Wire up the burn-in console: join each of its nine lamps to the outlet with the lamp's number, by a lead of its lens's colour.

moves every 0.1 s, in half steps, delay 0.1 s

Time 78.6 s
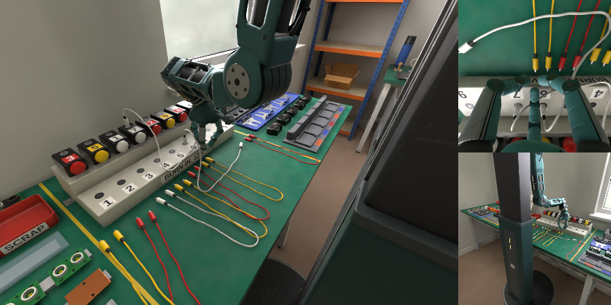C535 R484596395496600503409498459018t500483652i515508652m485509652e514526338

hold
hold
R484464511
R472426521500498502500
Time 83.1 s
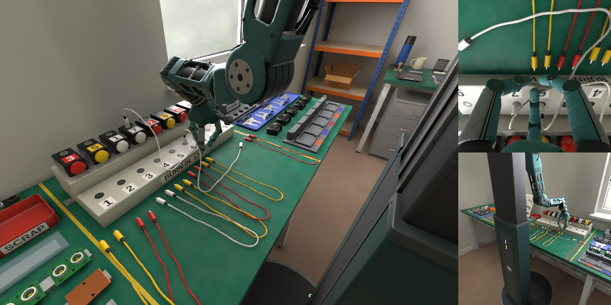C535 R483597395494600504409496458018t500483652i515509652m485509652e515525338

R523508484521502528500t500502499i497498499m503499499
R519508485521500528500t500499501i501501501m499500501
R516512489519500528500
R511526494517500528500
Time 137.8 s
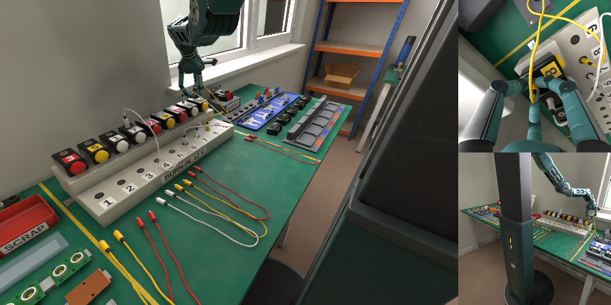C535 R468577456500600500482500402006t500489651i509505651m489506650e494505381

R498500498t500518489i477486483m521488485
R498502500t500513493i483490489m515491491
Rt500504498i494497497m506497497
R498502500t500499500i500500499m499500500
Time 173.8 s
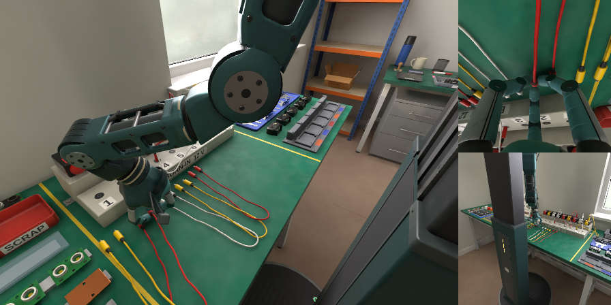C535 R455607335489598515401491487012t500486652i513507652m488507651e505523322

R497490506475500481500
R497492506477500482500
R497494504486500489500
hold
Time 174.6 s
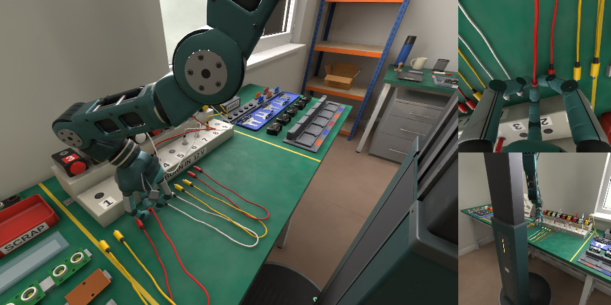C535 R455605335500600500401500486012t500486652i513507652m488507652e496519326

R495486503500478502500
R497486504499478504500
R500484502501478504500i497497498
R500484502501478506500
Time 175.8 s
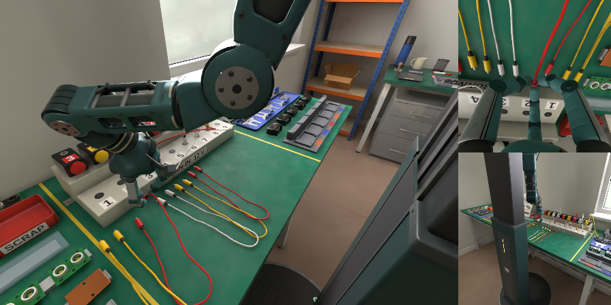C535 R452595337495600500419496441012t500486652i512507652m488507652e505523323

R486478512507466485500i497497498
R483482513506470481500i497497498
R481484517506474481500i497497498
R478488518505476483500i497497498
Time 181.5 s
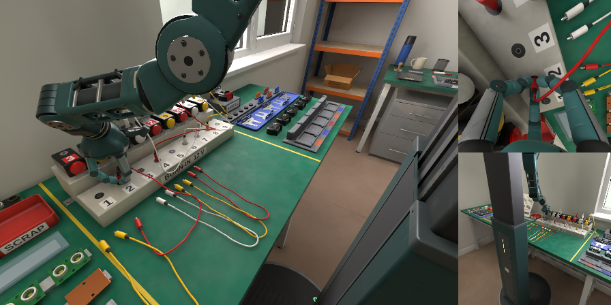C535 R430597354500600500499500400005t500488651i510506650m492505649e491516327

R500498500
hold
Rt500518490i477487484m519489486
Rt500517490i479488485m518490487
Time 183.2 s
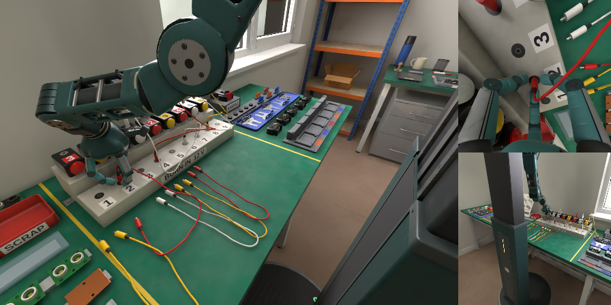C535 R430597353500600500499500400025t500478652i518511652m483510651e491517327

R500460500t500499500
R504428499t500503500i498499500m502499500
R519414495t500505500i496498500m504498500
R540424491500498500500t500501500i499500500m501500500
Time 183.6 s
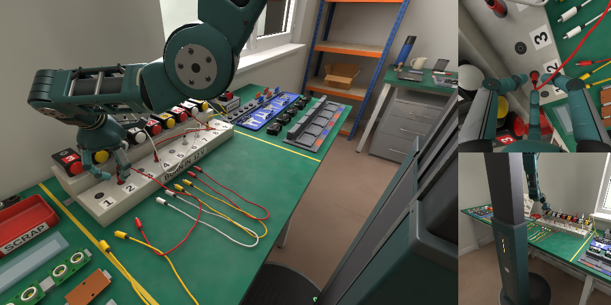C535 R431588353500600500499500400025t500479652i518511652m482511652e497519327

R564448485500494498500t500506498i492495497m508495497
R585470481500492498500t500501500i499499500m501499500
R595486479500492498500t500506497i492495496m508495496
R597494481500492500500t500499501i502501501m498501501
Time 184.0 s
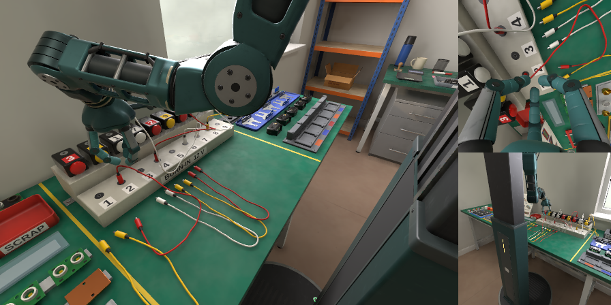C535 R442578351500600500503500400015t500483651i513508651m487508651e508524325

R599500483498492500500
R598504487498492500500m496502503
R596506487500494498500i502501501
R590506488500494498500
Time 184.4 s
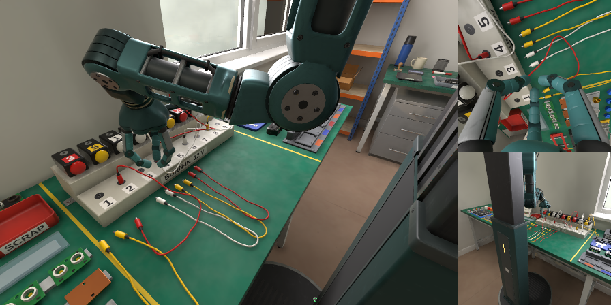C535 R462577347499600499508500400017t500483652i515508652m485508652e529527322

R558504492
hold
hold
hold
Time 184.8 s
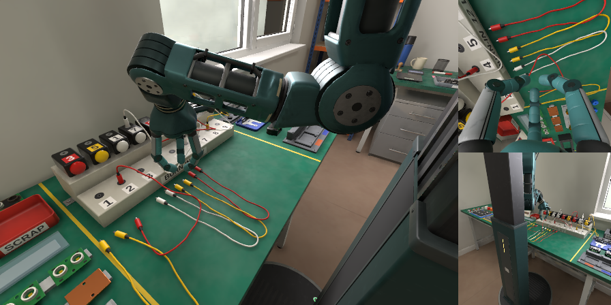C535 R475578346500600500511500401018t500482652i515509652m485509653e541527320

hold
R484508485500484500500
R469514470498470502500
R458516462498462502500
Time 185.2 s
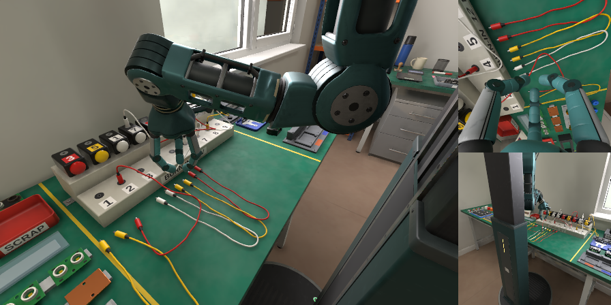C535 R472579344500600500518500402018t500482652i515509652m485509653e540527321

R456516462498462502500
R456518462498462500500
R458518462498462502500
R458516462498462502500
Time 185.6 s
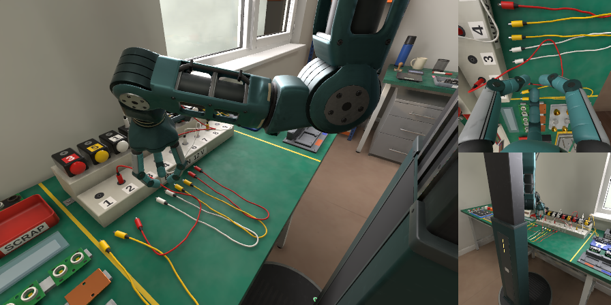C535 R464582337500600498540498408018t500482652i515509652m485509653e537527322

R458516462498464502500
R458516462498464502500
R458518462498462502500
R458516464498462502500
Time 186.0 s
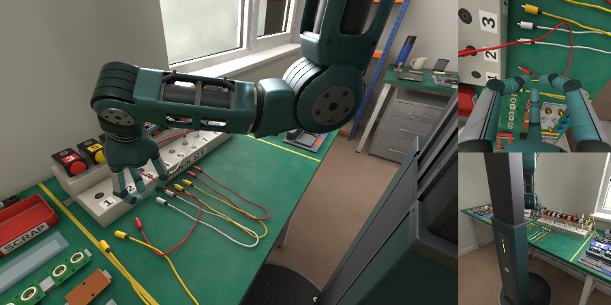C535 R455586328500600497565497424018t500482652i515509652m485509653e531527321

R458516464498462502500
R460518464498464502500
R463526467498464502500
R468546466498466502500
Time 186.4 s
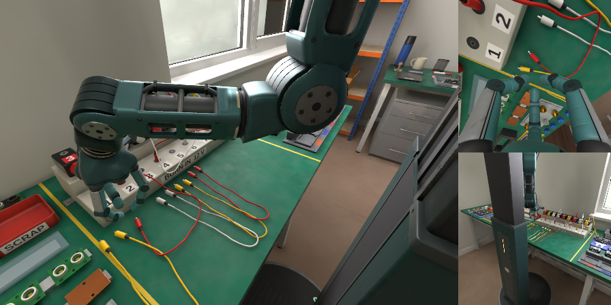C535 R446590320501600496583497445018t500482652i515509652m485509653e525527321

R472564466498470502500
R482550478498480502500
hold
hold
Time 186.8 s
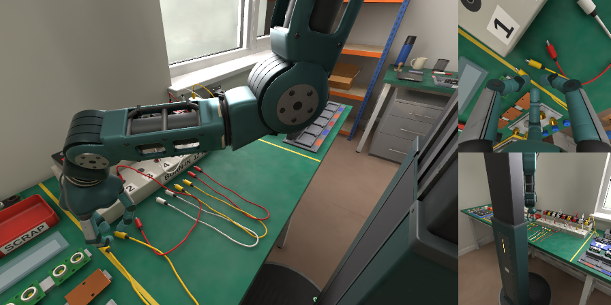C535 R441600315501600495592497461018t500482652i515509652m485509653e520526320

hold
hold
hold
R498500502500516500500
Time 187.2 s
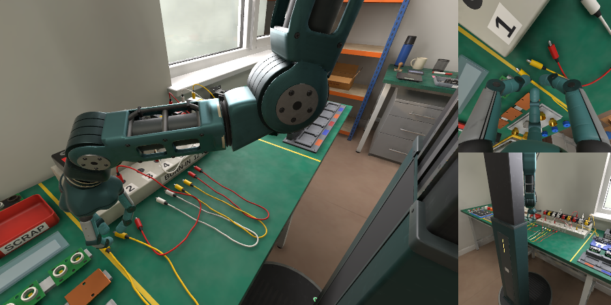C535 R441600315501600495592497460018t500482652i515509652m485509653e521526320

R497498504500530500500
R497498504500538500500
R497498504500538500500
R497498506500538500500
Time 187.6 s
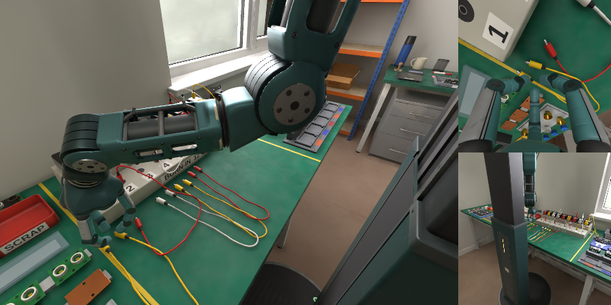C535 R441600316500600494582497443018t500482652i515509652m485509653e519526319

R497496506500538500500
R497498504500538500500
R497498504500538500500
R497498504500538498500
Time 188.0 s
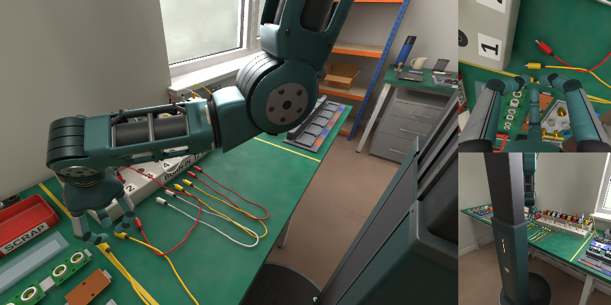C535 R440599317498600494564497423018t500482652i515509652m485509653e515525318

R497498506500538498500
R497496506502538500500
R499498504502538500500
R497498504500538500500
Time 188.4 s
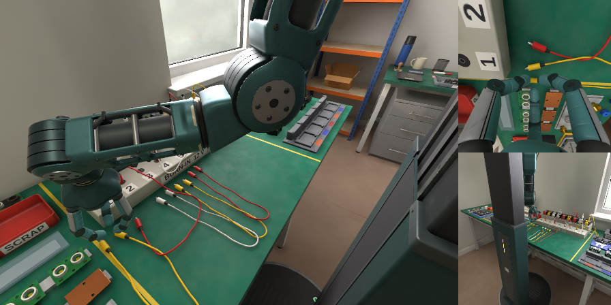C535 R440599318497600496540498408018t500482652i515509652m485509653e511524317

R497498506500538500500
R497498506500538500500
R497498504500536498500
R497498504498536498500
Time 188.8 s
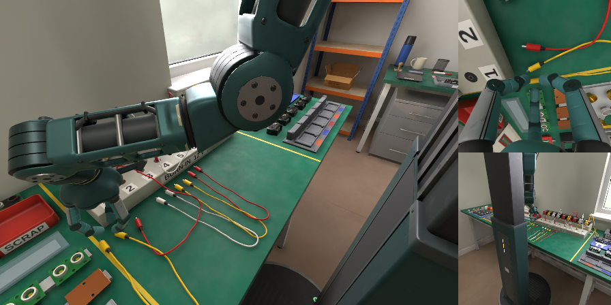C535 R439598319495600497514498401018t500482652i515509652m485509653e506523316

R497496506500538500500
R497498506500538500500
R497498504500538500500
R497498504500538500500
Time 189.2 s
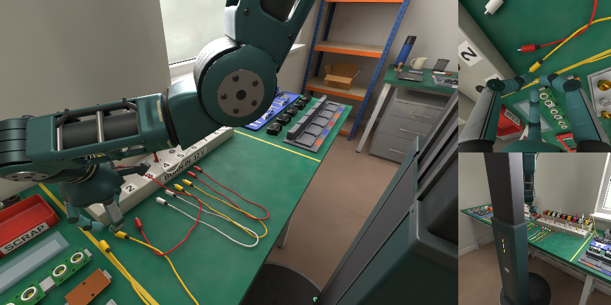C535 R439598320495600498488497401018t500482652i515509652m485509653e501521315

R497498504500538500500
R497498506500536498500
R497498506500536498500
R497496504498538500500
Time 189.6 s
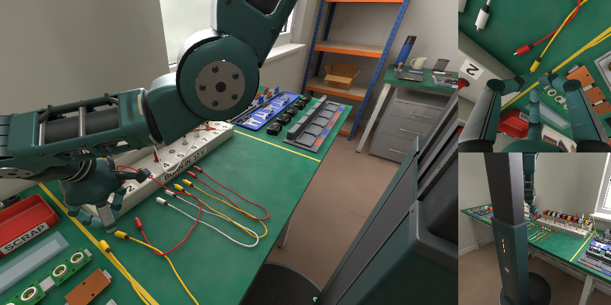C535 R438597321495600500462498408018t500482652i515509652m485509653e495519315

R497498504500538500500
R497498506500538500500
R497498506500538500500
R497496506500538500500
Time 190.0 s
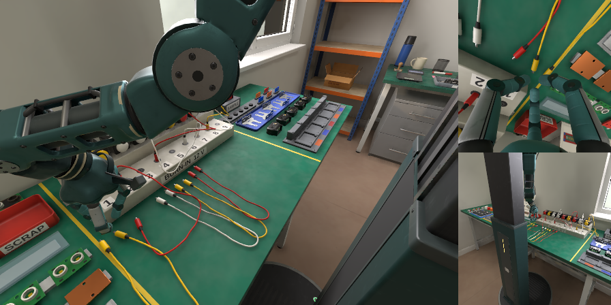C535 R437597322495600501438497421018t500482652i515509652m485509653e490516316

R497498504500534500500
R498498502500522500500
hold
hold
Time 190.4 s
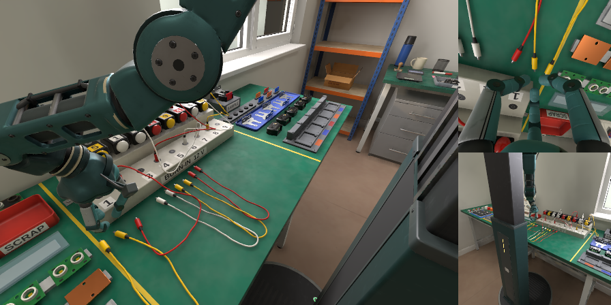C535 R437597322495600502424497435018t500482652i515509652m485509653e487514316

R502500500
hold
R502504500
R513518496504500511500
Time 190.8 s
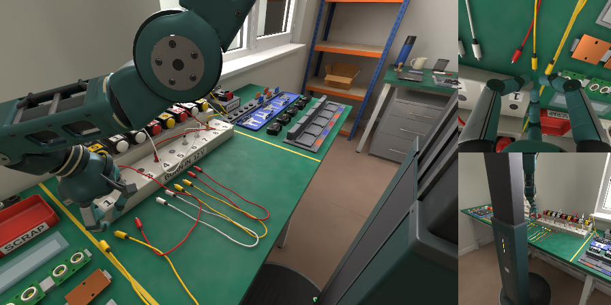C535 R437597322495600502424497435018t500482652i515509652m485509653e488515317

R526534491508500524500
R537544488509498530500
R533540488509498528500
R521532494507500519500
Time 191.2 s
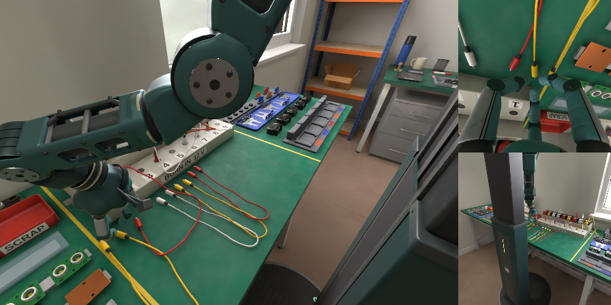C535 R442603321480598507425489434018t500482652i515509652m485509653e502522316

R507522497
R496514501
R491510503
R493510503
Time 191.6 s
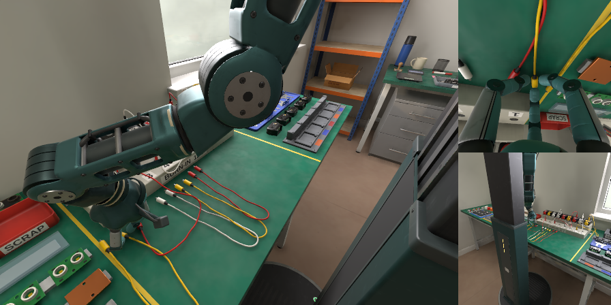C535 R443607320473596509426486434018t500482652i515509652m485509652e504522316

R495508503t500502500i499499500
R495504503t500505500i497498500
R495502503500500500500
R496502501501500504500t500505500i496498500
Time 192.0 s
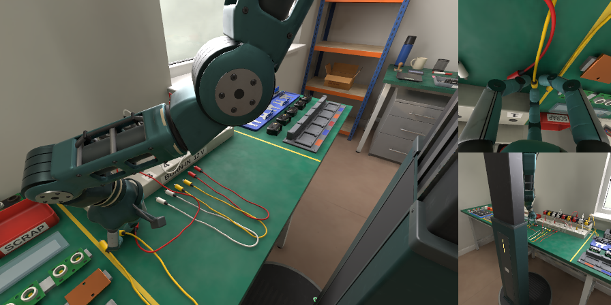C535 R441608321473596509426486434015t500485653i514508652m485509652e502521316

R496502501503500507500t500501500i499500500m501499500
R498500500501498506500t500502498i496498497m505497497
R498498500500498502500i496498497
R498494502496500489500t500504498i495497498m505497498
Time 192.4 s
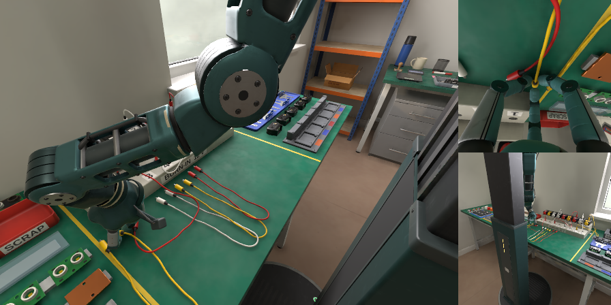C535 R441608321469595510427483434013t500486652i513507652m486508652e504522316

R495492503492500476500
R493490503491500472500m503499500
R494490501491500470500
R496490501491500470500
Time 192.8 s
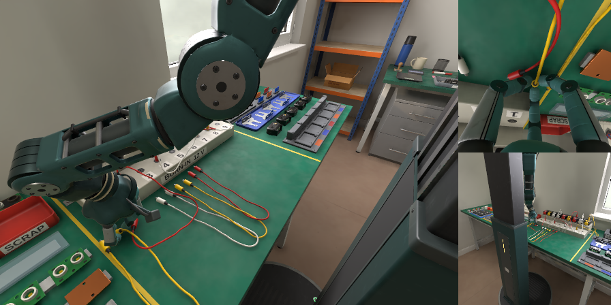C535 R440607321482598506425490434011t500487652i513507652m488507652e496519316

R496492501489500472500
R498494502493500482500
hold
hold
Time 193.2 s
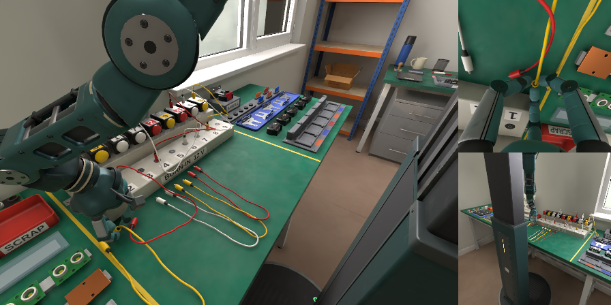C535 R440605321500600500424500435011t500487652i512507652m488507652e481510316

hold
hold
hold
hold
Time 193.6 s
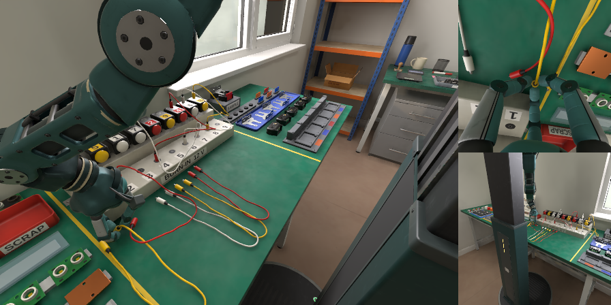C535 R440605321500600500424500435011t500487652i512507652m488507652e481510316

R505486505504512503500
R512474510507526505500
R523476516509532508500i496496497m502499499
R527488521510532510500
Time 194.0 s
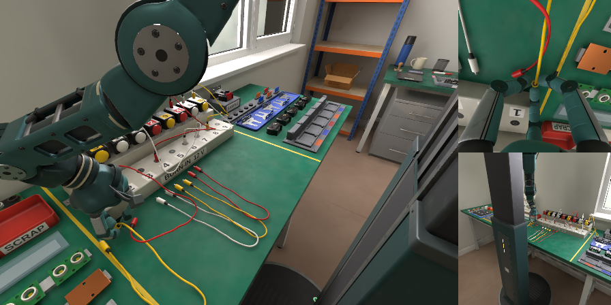C535 R441602323498600503417500444011t500487652i512507652m488507652e488515317

R532496526508530510500
R533500530508530510500t500503499i496496498
R535500533508532510500i496496498
R535502531508532510500i496496498
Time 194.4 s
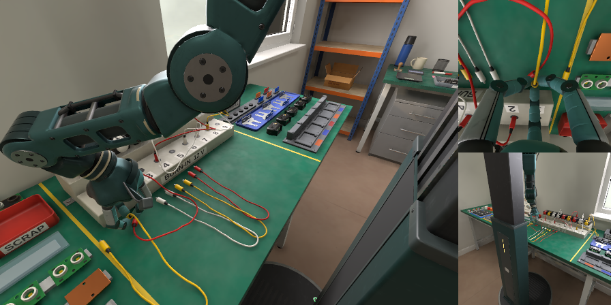C535 R448601328492599511407497463011t500487652i512507652m488507652e499520320

R531504528508530512500t500504499i496496498
R526508523510530512500i496496498
R519520516508532512500i496496498
R514530511506530511500i496496498
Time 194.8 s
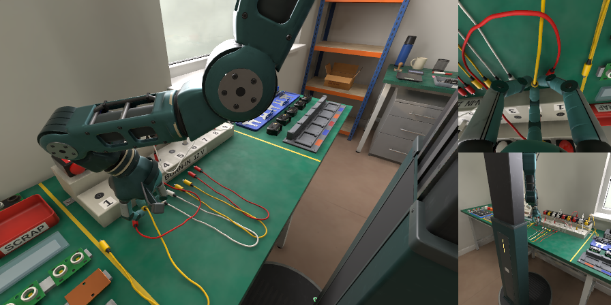C535 R454602334487597519402490484011t500487653i512507652m488507652e507523321

R507528505505518507500i496496497
R502520502i496496497
R501512496i496496497m501500499
R503508494t500503499i497497499
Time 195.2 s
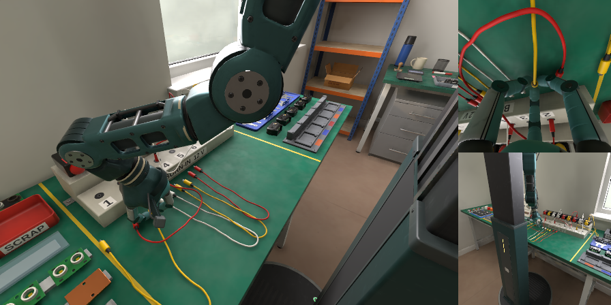C535 R455607335486596524401486495011t500487653i512507652m488507652e507523321

R503504494t500501500i499499500m501500500
Rt500499500i501500500m500500501
Rm499501501
Rt500498499i501501499m498501500
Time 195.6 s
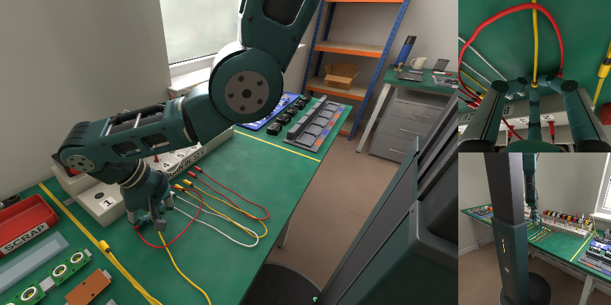C535 R455608334485596524401486494013t500486653i513508653m487507652e507523321

Rt500498499i502501499m497502500
Rt500494500i504502500m495503501
Rt500495500m494503501
Rt500497500i502501501
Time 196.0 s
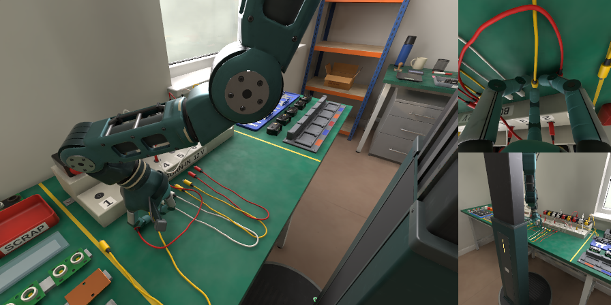C535 R456608334486596523401487494021t500481653i516509652m484510652e507523321

Rm499500500
Rm501499500
R502500498
R503498496
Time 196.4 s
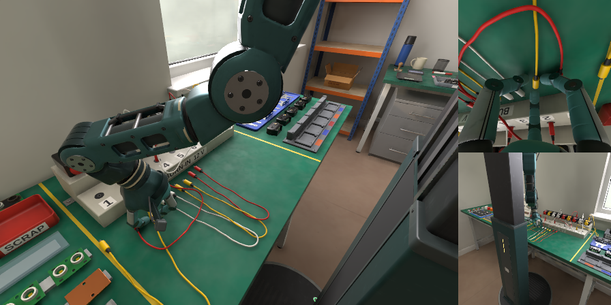C535 R455608334486596523401487494025t500480653i518510653m481511653e507523321

R503480496
R500466498
R502472500
hold
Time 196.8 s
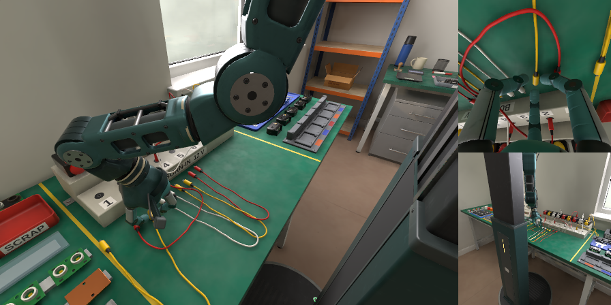C535 R456603334485596523401486494024t500480653i518510653m482510653e509524321

R500498500
hold
hold
hold
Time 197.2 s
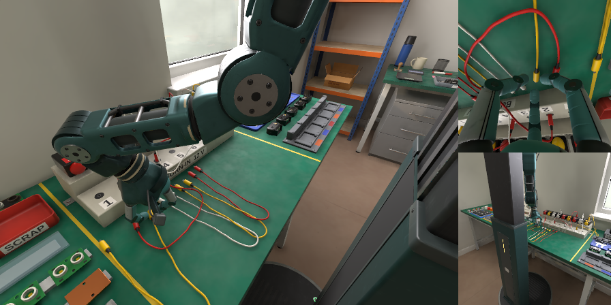C535 R456603334486596523401487494024t500480653i518510653m482510653e509524321

R485498483500496500500t500502499i498499499m502499499
R472498466500492502500t500504499i495497498m505497498
R466510461500492502500t500501500i499499500m501499500
R477522471500494500500t500502499i497498499m503498499
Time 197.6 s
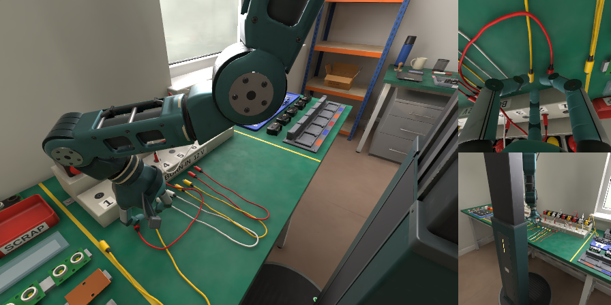C535 R452603330484596523401486491018t500482652i515509652m485509651e505523319

R486524485t500500501i501500501m499500501
R495518495t500502499i497498499m502499499
R500514502498498500500t500502499m502499499
R497510506t500499501i501501501m499500501
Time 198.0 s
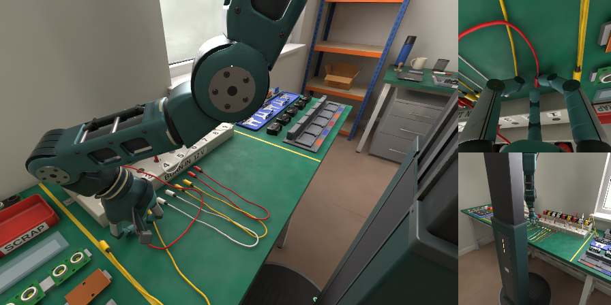C535 R450607327484596523402486489016t500483652i513508651m486508651e501521318

R496508509t500498501
R496508509t500501501i503501501m499501502
R496508509t500505500m501500502
R496508509502500500500
